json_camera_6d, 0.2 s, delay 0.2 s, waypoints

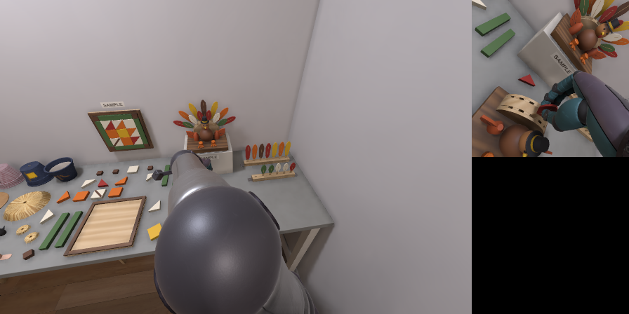R -130 96 693, 19 71 68, -18 -65 74, 0, tips 15 39 124, 24 53 125, 7 53 125, -10 42 56, -22 41 51. Base. Head -20 40. Camera 681, 0 -77 -64
{"arm": {"position": [-0.130, 0.096, 0.693], "rotation": [-0.966, 0.259, 0.000, -0.175, -0.653, 0.737], "gripper": 0.000, "thumb": [0.015, 0.039, 0.124], "index": [0.024, 0.053, 0.125], "middle": [0.007, 0.053, 0.125], "ring": [-0.010, 0.042, 0.056], "little": [-0.022, 0.041, 0.051]}, "base": [0.000, 0.000, 0.000], "head": [-0.342, 0.697]}

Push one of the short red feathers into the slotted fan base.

{"arm": {"position": [-0.128, 0.102, 0.698], "rotation": [-0.966, 0.259, 0.002, -0.174, -0.653, 0.738], "gripper": 0.000, "thumb": [0.017, 0.053, 0.118], "index": [0.022, 0.047, 0.123], "middle": [0.005, 0.046, 0.121], "ring": [-0.010, 0.042, 0.056], "little": [-0.021, 0.041, 0.052]}, "base": [0.000, 0.000, 0.000], "head": [-0.339, 0.699]}
